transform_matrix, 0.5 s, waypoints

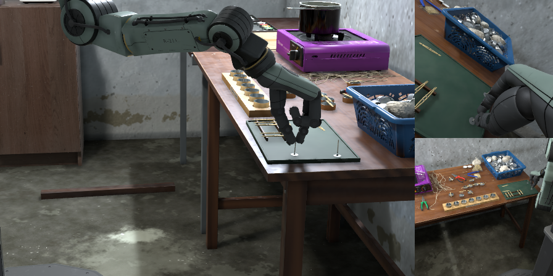R 574 -322 48, 8 -1 -100, 99 -9 8, 0, tips 19 47 149, 22 66 150, 8 53 88, -13 49 78. Camera 128 -1586 480, 19 93 -31, 98 -20 1
matrix: 0.092 0.993 0.076 0.574 0.996 -0.091 -0.011 -0.322 -0.004 0.077 -0.997 0.048; gripper: 0.000; thumb: 0.019 0.047 0.149; index: 0.022 0.066 0.150; middle: 0.008 0.053 0.088; ring: -0.013 0.049 0.078

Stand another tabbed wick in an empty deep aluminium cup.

matrix: 0.092 0.993 0.076 0.574 0.996 -0.091 -0.011 -0.315 -0.004 0.077 -0.997 0.078; thumb: 0.020 0.048 0.149; index: 0.022 0.064 0.150; ring: -0.013 0.048 0.078
